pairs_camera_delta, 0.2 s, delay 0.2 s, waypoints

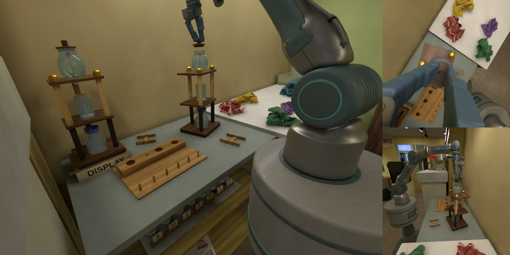R 50 -442 881, 26 76 60, 83 14 -54, 17. Base. Camera 453, -6 -91 -41

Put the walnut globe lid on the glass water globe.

position x=+1 y=+0 z=+1 rotation rx=+0.1 ry=+0.2 rz=+0.1 grip=-8 | base forward=+1 left=+0 turn_left=+0.0
